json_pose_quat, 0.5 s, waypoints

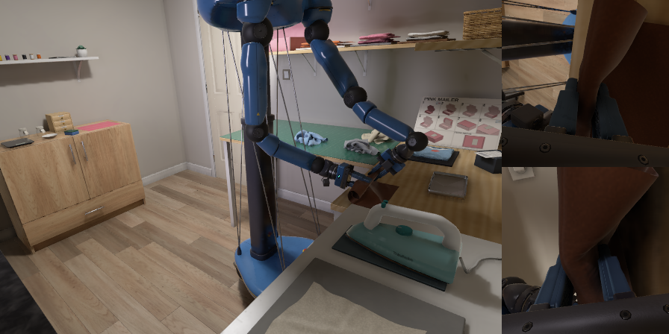R 455 -33 867, 99 -1 -17, -17 0 -99, 31. L 444 78 864, -64 1 -77, 77 -1 -64, 21. Base. Camera 831 -1129 1380, -63 69 -36, 76 65 -6
{"right": {"position": [0.455, -0.033, 0.867], "rotation": [0.454, -0.537, 0.543, -0.459], "gripper": 0.031}, "left": {"position": [0.444, 0.078, 0.864], "rotation": [0.244, -0.668, -0.660, 0.240], "gripper": 0.021}, "base": [0.000, 0.000, 0.000]}

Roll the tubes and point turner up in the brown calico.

{"right": {"position": [0.455, -0.034, 0.867], "rotation": [0.453, -0.538, 0.544, -0.458], "gripper": 0.028}, "left": {"position": [0.443, 0.078, 0.865], "rotation": [0.244, -0.669, -0.660, 0.240], "gripper": 0.017}}
